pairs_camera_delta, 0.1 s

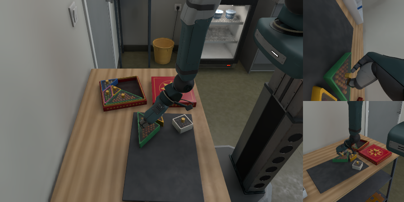R -23 90 888, -37 42 83, -64 53 -56, 12, tips 15 28 125, 15 66 125, 6 44 74. Base. Camera 1564, 2 -74 -67

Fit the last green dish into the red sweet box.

position x=+1 y=+5 z=+4 rotation rx=+0.1 ry=+0.0 rz=+0.1 grip=-9 thumb thumb_x=+0 thumb_y=+6 thumb_z=+0 index index_x=+0 index_y=-5 index_z=+0 middle middle_x=+0 middle_y=+0 middle_z=+0 | base forward=+0 left=+0 turn_left=+0.0
